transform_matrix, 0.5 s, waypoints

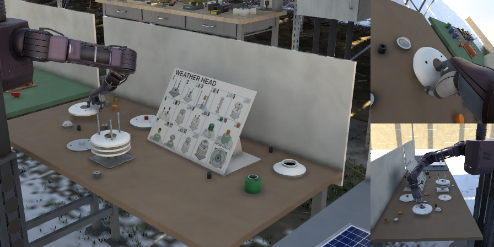R 476 -53 49, 0 3 -100, -16 99 3, 17, tips 12 32 104, 13 87 103, 5 36 62, -9 34 56, -18 33 50. Base. Camera -1141 -1411 791, 81 46 -36, 49 -87 -1
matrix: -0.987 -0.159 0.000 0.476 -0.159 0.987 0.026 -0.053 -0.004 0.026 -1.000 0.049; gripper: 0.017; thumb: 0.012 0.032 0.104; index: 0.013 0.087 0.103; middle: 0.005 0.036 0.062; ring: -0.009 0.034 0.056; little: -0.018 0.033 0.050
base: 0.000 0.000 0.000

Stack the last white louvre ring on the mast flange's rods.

matrix: -0.918 -0.396 -0.005 0.364 -0.396 0.918 0.009 -0.160 0.001 0.010 -1.000 0.187; gripper: 0.002; thumb: 0.013 0.043 0.100; index: 0.013 0.079 0.105; ring: -0.009 0.033 0.056
